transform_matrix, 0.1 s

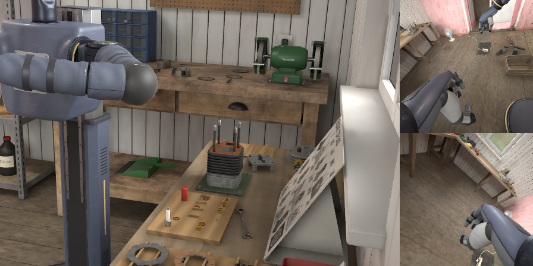R 584 -320 172, 0 0 -100, 98 20 0, 10, tips 15 29 124, 15 64 125, 7 44 74, -10 40 66, -21 39 60. L 494 98 235, -30 -15 -94, -73 67 13, 24, tips 16 -20 106, 16 -73 107, 6 -44 75, -10 -41 66, -21 -39 59. Base. Camera 1219 1011 608, -88 -38 -29, -41 91 4
right matrix: -0.205 0.979 0.001 0.584 0.979 0.205 -0.002 -0.320 -0.002 0.000 -1.000 0.172; gripper: 0.010; thumb: 0.015 0.029 0.124; index: 0.015 0.064 0.125; middle: 0.007 0.044 0.074; ring: -0.010 0.040 0.066; little: -0.021 0.039 0.060
left matrix: -0.610 -0.734 -0.300 0.494 -0.729 0.668 -0.153 0.098 0.312 0.125 -0.942 0.235; gripper: 0.024; thumb: 0.016 -0.020 0.106; index: 0.016 -0.073 0.107; middle: 0.006 -0.044 0.075; ring: -0.010 -0.041 0.066; little: -0.021 -0.039 0.059
base: 0.000 0.000 0.000

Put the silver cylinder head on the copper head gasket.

right matrix: -0.205 0.979 0.000 0.585 0.979 0.205 -0.003 -0.319 -0.003 -0.001 -1.000 0.172; thumb: 0.015 0.028 0.124; middle: 0.006 0.044 0.073; little: -0.022 0.039 0.059
left matrix: -0.609 -0.734 -0.300 0.494 -0.728 0.668 -0.154 0.100 0.313 0.124 -0.942 0.234; middle: 0.006 -0.044 0.074; ring: -0.010 -0.040 0.065
base: 0.000 0.000 -0.008
